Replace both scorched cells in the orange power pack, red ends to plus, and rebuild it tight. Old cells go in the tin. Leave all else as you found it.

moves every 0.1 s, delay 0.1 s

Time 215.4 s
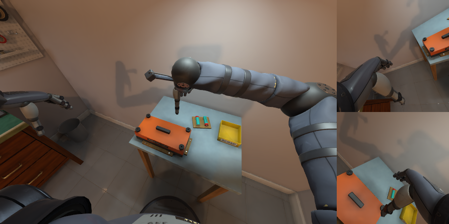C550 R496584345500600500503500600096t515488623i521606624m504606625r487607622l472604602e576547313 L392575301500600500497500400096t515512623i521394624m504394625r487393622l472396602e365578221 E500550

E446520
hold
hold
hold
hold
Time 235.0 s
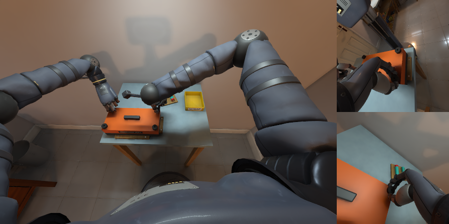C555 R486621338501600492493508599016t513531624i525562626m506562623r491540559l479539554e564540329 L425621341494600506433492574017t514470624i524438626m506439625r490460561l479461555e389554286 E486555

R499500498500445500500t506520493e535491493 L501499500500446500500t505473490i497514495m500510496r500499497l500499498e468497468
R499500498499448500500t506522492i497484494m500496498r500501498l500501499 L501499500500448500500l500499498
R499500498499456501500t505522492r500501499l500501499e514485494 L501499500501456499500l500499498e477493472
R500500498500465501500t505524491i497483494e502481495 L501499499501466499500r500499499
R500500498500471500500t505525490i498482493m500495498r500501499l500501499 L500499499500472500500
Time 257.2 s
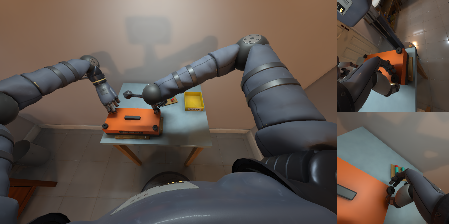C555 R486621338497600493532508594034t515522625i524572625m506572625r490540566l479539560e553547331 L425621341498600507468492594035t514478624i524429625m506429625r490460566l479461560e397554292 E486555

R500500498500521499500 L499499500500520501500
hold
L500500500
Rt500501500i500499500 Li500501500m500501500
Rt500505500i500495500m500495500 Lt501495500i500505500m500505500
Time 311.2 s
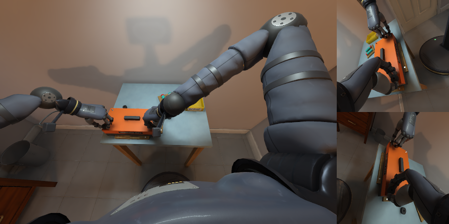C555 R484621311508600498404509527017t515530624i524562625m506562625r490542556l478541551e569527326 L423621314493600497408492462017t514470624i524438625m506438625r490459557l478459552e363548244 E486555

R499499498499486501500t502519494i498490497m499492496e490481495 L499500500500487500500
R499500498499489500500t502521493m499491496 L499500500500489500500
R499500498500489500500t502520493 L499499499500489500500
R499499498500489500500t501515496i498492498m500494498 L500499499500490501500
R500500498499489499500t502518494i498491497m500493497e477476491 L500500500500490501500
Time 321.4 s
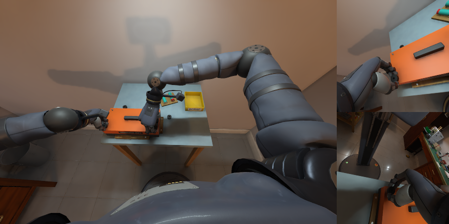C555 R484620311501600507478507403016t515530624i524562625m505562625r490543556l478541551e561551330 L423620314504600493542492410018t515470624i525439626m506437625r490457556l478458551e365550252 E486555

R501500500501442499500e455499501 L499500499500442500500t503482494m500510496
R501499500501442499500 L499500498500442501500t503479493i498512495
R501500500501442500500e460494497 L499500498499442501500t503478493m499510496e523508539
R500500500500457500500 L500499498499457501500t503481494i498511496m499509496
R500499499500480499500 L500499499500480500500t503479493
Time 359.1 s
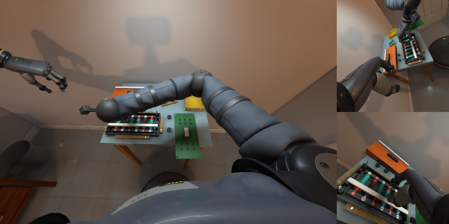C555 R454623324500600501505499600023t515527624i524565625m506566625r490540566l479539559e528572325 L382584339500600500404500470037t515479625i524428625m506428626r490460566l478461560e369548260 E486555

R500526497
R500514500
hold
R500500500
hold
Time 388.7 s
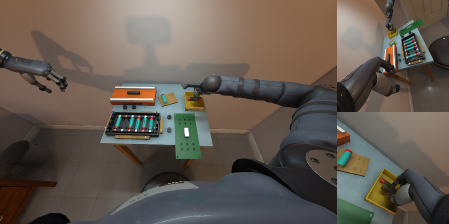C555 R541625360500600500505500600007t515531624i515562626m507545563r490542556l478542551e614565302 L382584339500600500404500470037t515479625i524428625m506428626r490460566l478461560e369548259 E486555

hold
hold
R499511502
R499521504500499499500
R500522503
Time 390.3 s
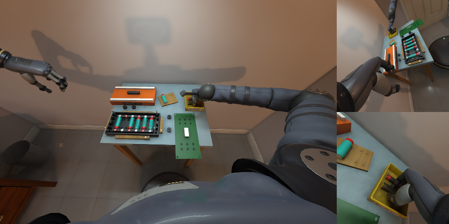C555 R541637361501600500504500600010t515529625i515563626m507545563r490542556l478542551e611571303 L382584339500600500404500470037t515479625i524428625m506428626r490460566l478461560e369548259 E486555

R500497500t500497500i499504500
R500493500t500496500i500505500m500500502r500499502l500499501e501494501
R500479500t500498500i500503499m500499505r500497503l501498505e504489500
R498466500500497500500i500501499m500499503r500499506l500499503e505486499
R487463502500480500500m499499507r500499504l501498503e506484498
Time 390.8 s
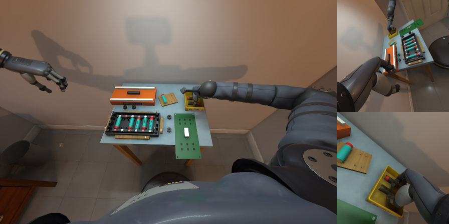C555 R540628361500600500503500600015t515526625i515568625m507544567r490540560l478540555e613567303 L382584339500600500404500470037t515479625i524428625m506428626r490460566l478461560e368548259 E486555

R475469504500461500500i500499500l501498503e503484500
R463481507500452500500t500501500m500500505r500500502
R454493509500451501500r500500502l500500502e483494518
R452499509499453501500m500501502r500500502l500500502e475496524
R454500509500456501500r500500502e468498527
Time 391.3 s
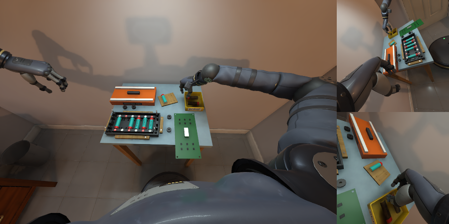C555 R520620365501600500429501571014t515526625i515568625m507543573r490540564l479539558e607561310 L382584339500600500404500470037t515479625i524428625m506428626r490460566l478461560e368548259 E486555

R456500508500458501500r500500502l500500501
R458502508500458500500
R459504507500457500500
R464510505500458501500e447528519
R475519503501463501500e452530512
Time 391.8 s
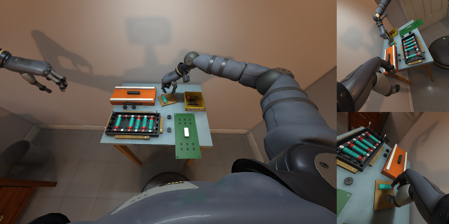C555 R498621370501600500400501500014t515527625i515568625m506544574r490540566l478539559e583568323 L382584339500600500404500470037t515479625i524428625m506428626r490460566l478461560e369548259 E486555

R487522501500473501500
R495511501501486501500
R500503500
hold
hold
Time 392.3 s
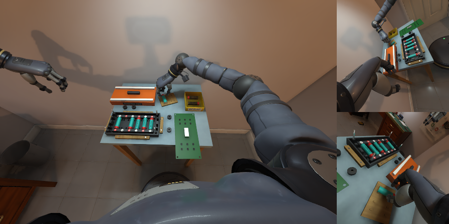C555 R495627370499600500403500475014t515527625i515568625m506544574r490540566l478539559e574573325 L382584339500600500404500470037t515479625i524428625m506428626r490460566l478461560e368548259 E486555

R499508501500497499500t500498500i500501500
R499516502500494499500
R499521502
R500520501500498500500
R500513500
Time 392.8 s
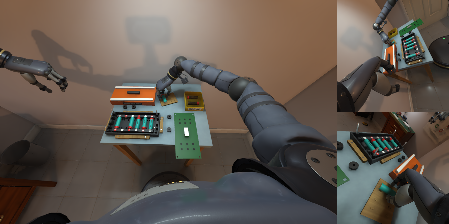C555 R495635371500600500405500469017t515525625i515569625m506544574r490540566l478539559e570577325 L382584339500600500404500470037t515479625i524428625m506428626r490460566l478461560e369548259 E486555

R500504500
hold
hold
Rt500506500i500495500
hold
Rt500506500i500494500
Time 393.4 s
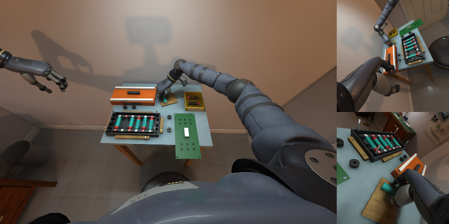C555 R495636371500600500405500469011t515529625i515565626m506544574r490540566l478539559e569578325 L382584339500600500404500470037t515479625i524428625m506428626r490460566l478461560e369548259 E486555

Rt500505500i500494500
Rt500501500i500498500
Rt501505498i501495498m500500499
Rt501509497i502491497m500500497r500500497l501501498
Rl501501497
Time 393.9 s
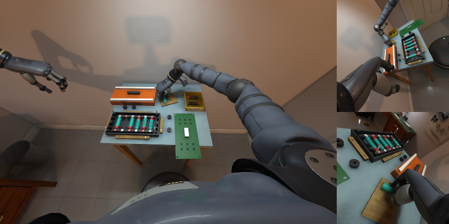C555 R495637371500600500405500469007t515531624i516562625m506544573r490540565l479539559e569578325 L382584339500600500404500470037t515479625i524428625m506428626r490460566l478461560e369548259 E486555

Rt501509498m500500497r500500497
Rm500500497r500500497l501500498
Rm500500497r500500497l500500498
hold
Rm500500497r500500497l500500498
R500495500
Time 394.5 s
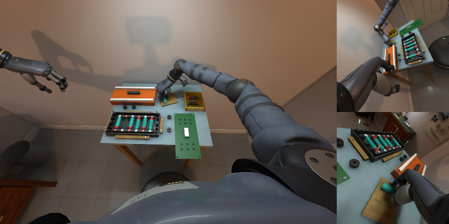C555 R495636371500600500405500469007t515531624i516563625m506544568r490540560l479540555e569578325 L382584339500600500404500470037t515479625i524428625m506428626r490460566l478461560e369548259 E486555

R500487500m500500497r500501497l500501498
R499473499501501500500
R497458496501503500500m500500497l500501498e513479503
R486456487502506501500m500501498r499501499l500501499
R469467474503508501500
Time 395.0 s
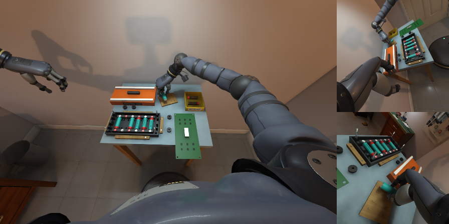C555 R493623370500600502404501472007t515531624i516563625m507544564r490541557l478541552e573570326 L382584339500600500404500470037t515479625i524428625m506428626r490460566l478461560e369548259 E486555

R457482463504508501500
R451492459504507501500r500502499
R449498457503508501500e481495505
R449500457503508501500e474493506
R450500457503508501500
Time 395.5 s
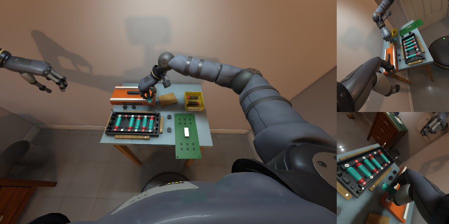C555 R469616350500600508401501486008t515531624i516563625m507545563r490543556l478541551e566567328 L382584339500600500404500470037t515479625i524428625m506428626r490460566l478461560e369548259 E486555

R450500457503508501500
R452505459504508501500
R455516462504508501500
R466527471503507501500
R483533485503506501500
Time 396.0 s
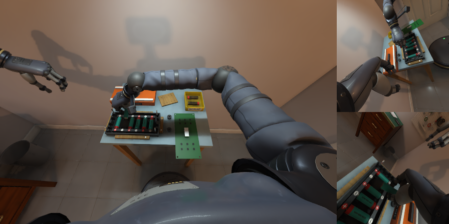C555 R443621329500599515400500500008t515531624i516563625m507545563r490543556l478541551e545570329 L382584339500600500404500470037t515479625i524428625m506428626r490460566l478461560e369548260 E486555

R496528496
R501514500
hold
hold
hold
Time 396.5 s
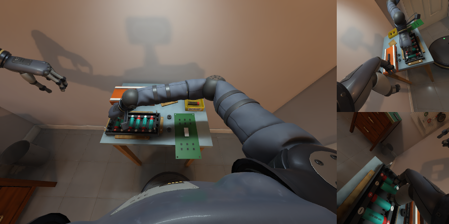C555 R440630327500598517400500504008t515531624i516563625m507545563r490543556l478541551e543575327 L382584339500600500404500470037t515479625i524428625m506428626r490460566l478461560e368548259 E486555

R500504500500502500500
R500509501500503500500
R500510500e498502499
R500508499
R500505498
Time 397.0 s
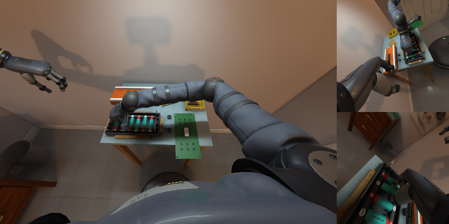C555 R440633327501598517400500507008t515531624i516563625m507545563r490543556l478541551e543576327 L382584339500600500404500470037t515479625i524428625m506428626r490460566l478461560e369548259 E486555

R500503496499500500500
R500502498496500500500
R501503500492500500500
R501504502490500500500
R500504502490500500500
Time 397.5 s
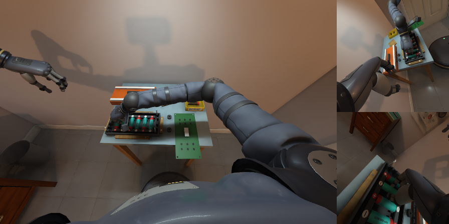C555 R440636327501600509400500507007t515531624i516563625m507545563r490543556l478541551e543578326 L382584339500600500404500470037t515479625i524428625m506428626r490460566l478461560e369548259 E486555

R500503502493500501500
R500502501496500501500
Rt502509498i500492498
hold
hold
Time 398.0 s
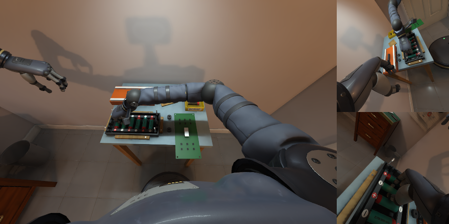C555 R440637327500600500400500507008t515531625i515562625m507545563r490543556l478541551e543579326 L382584339500600500404500470037t515479625i524428625m506428626r490460566l478461560e368548260 E486555

Rt501505499i501496499
R500500500t500500499i501500500
Rt500499500i500502500
R500499500t500497500i500503500
R500498500t500496500i500504500
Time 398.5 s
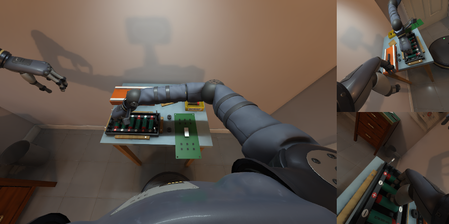C555 R440637327500600500400500507009t515530624i516563626m507545563r490543556l478541551e543579326 L382584339500600500404500470037t515479625i524428625m506428626r490460566l478461560e369548259 E486555

R500495500t500496500i500505500
R500485500t500495500
R500475501500503499500i499505500
R501468506500516499500i499501500m500499503r500499502l500500502
R502466510500529500500t500500501m500499507r500497503l500499504
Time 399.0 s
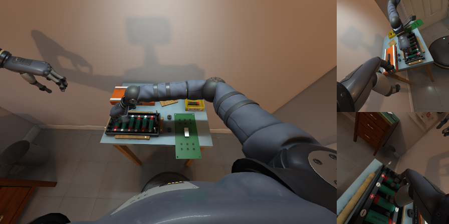C555 R440629328501600500401501512017t515525624i515569625m507545563r490543556l478541551e544574327 L382584339500600500404500470037t515479625i524428625m506428626r490460566l478461560e369548259 E486555

R502469511500531501500t500501500i500499500m500498507r500498506l500499502
R501477509500525500500i500499500m500500506r500499503l501498503e495489502
R500487505500515500500m500500504r500500502l501499503e494492501
Rr500500502l501499503e499495501
Rm500500502l501499502
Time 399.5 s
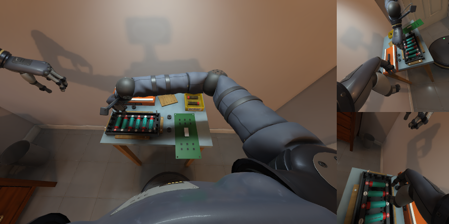C555 R441617332500600500414500551015t515526624i515568625m507543572r490540561l479539557e542570328 L382584339500600500404500470037t515479625i524428625m506428626r490460566l478461560e369548260 E486555

Rr500500502l500500502
Rr500500502
Rt499496501i500505501m499500505
Rt499485502i500518502m499503521
Rt500472501i503527501m498523542r500500501
Rt500469498i506528498m499554543
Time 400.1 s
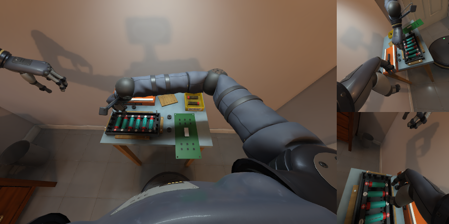C555 R441617332500600500414500551032t514516626i515582628m506544589r490540565l478539559e542569329 L382584339500600500404500470037t515479625i524428625m506428626r490460566l478461560e369548259 E486555

Rt501477496i506519496m500553526r500500501l501500501
Ri506509498m502538507r500500501
Rm502516500
Rt500499500i502503499
hold
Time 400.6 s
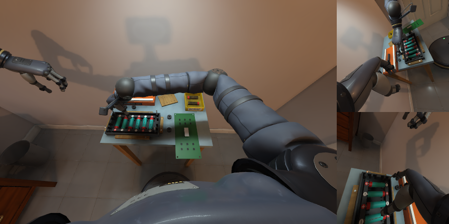C555 R441617332500600500414500551096t515488623i524605625m506605625r490540566l479539560e542569328 L382584339500600500404500470037t515479625i524428625m506428626r490460566l478461560e369548259 E486555

Rm500501500
hold
R501497506500506500500t500507501i500490501m500492500
R503493521500520500500t500511501i500485501m500488500
R505492535500532500500t500513501i500487500m500488500
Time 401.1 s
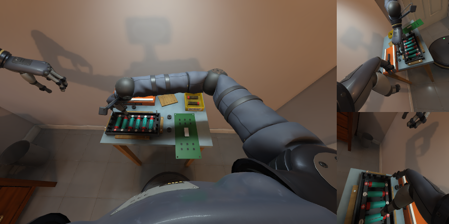C555 R441616334500600500418500557092t515492624i524599626m506601625r490540566l479539560e541569328 L382584339500600500404500470037t515479625i524428625m506428626r490460566l478461560e369548259 E486555

R506496544500538500500t500512500i500489500m500488500
R506500549500540500500t500512500i500488500m500488500
R506502550500541500500t500512500i500488500m500488500e475496495
R506508543501539499500t500512500i500488500m500488500
R504517531501533499500t500511500i500488500m500488500
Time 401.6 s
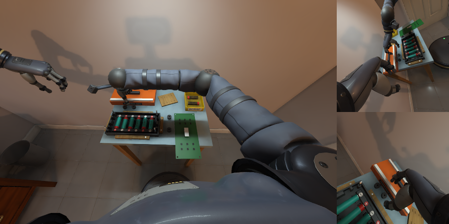C555 R444615358499600499476501597053t515512625i524578625m506581625r490540566l479539560e530568326 L382584339500600500404500470037t515479625i524428625m506428626r490460566l478461560e369548259 E486555

R502519517501524500500t500510500i500495500m500489500
R502511507501512500500t500508500i500495500m500495500
Rt500503500m500496500
Rt500499500i500499500m500499500
Rt500507498i500496499m500495498r500500499l500500499
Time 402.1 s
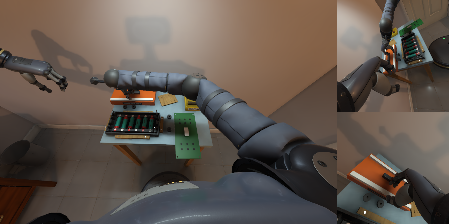C555 R446621365500600500505500600029t515524625i524568626m506569625r490540566l479539560e525571324 L382584339500600500404500470037t515479625i524428625m506428626r490460566l478461560e369548259 E486555

R499503500t500502500i500499500m500499500r499500500
R498510500500498500500t501514497i499493498m500494498r500500499l500500499
R499517499t500499501i500500501m500500501r500500501l500500501
R501520500t500508498i500496499m500496499r500500499l500500499
R500516500t499495501i501503501m500502501r500500501l500500501
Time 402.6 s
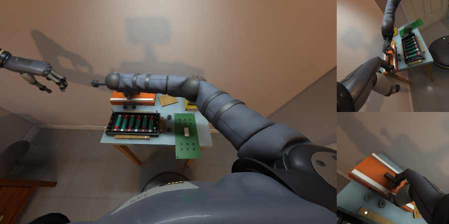C555 R445626365500600500503500600018t516531624i523564625m506565625r490540566l479539559e524574323 L382584339500600500404500470037t515479625i524428625m506428626r490460566l478461560e369548259 E486555

R500509500i500502500
hold
hold
hold
Rt500504500i500496500m500495500
hold
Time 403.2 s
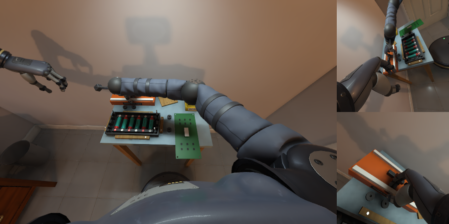C555 R445630365500600500503500600021t515528624i524565625m506565625r490540566l479539560e524575322 L382584339500600500404500470037t515479625i524428625m506428626r490460566l478461560e369548259 E486555

Rt500504500i500496500m500495500
Rt500503500i500496500m500495500
Rt500503500i500496500m500495500
Rt500501500i500496500m500499500
Rt500499500i500495500m500501500
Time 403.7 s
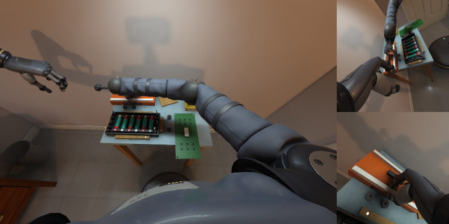C555 R445629365500600500503500600012t515532624i524559625m507559626r490540566l479539560e524575322 L382584339500600500404500470037t515479625i524428625m506428626r490460566l478461560e369548259 E486555

Rt500503499i500499500m500498499l500500499
Rt501508498i499499499m500495498r500500498l500500498
Rt501513496i499497498m499494497r500500497l501500497
Ri499496498m499494498r500500497
Rt501511497r500500497l501501497
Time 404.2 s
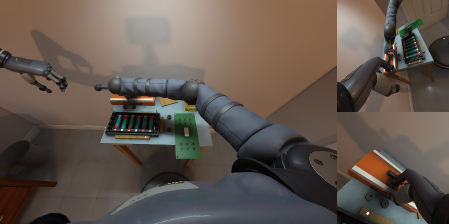C555 R445630365500600500503500600010t515533624i523558625m506558625r490540564l479539557e524575322 L382584339500600500404500470037t515479625i524428625m506428626r490460566l478461560e369548259 E486555

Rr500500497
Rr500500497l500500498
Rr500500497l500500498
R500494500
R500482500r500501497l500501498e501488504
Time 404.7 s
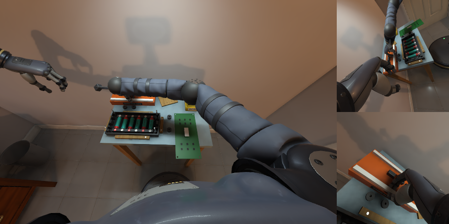C555 R445629365500600500503500600010t515533624i523558625m506558625r490540559l479540554e524575322 L382584339500600500404500470037t515479625i524428625m506428626r490460566l478461560e369548259 E486555

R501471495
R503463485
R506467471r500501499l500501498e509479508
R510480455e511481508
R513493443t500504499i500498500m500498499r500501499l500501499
